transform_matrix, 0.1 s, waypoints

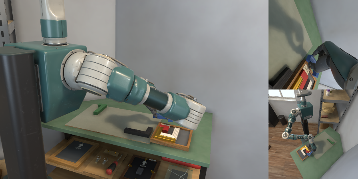R 569 -114 925, 20 -43 -88, 89 45 -2, 9, tips 15 30 124, 15 65 125, 6 45 63, -10 42 56, -22 41 51. Base. Camera -389 -577 1428, 80 50 -33, 54 -84 3
matrix: -0.403 0.893 0.198 0.569 0.783 0.449 -0.432 -0.114 -0.474 -0.019 -0.880 0.925; gripper: 0.009; thumb: 0.015 0.030 0.124; index: 0.015 0.065 0.125; middle: 0.006 0.045 0.063; ring: -0.010 0.042 0.056; little: -0.022 0.041 0.051
base: 0.000 0.000 0.000

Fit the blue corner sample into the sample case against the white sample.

matrix: -0.237 0.966 0.105 0.570 0.842 0.258 -0.474 -0.124 -0.485 -0.024 -0.874 0.925; gripper: 0.000; thumb: 0.017 0.051 0.117; index: 0.019 0.044 0.118; little: -0.021 0.041 0.052
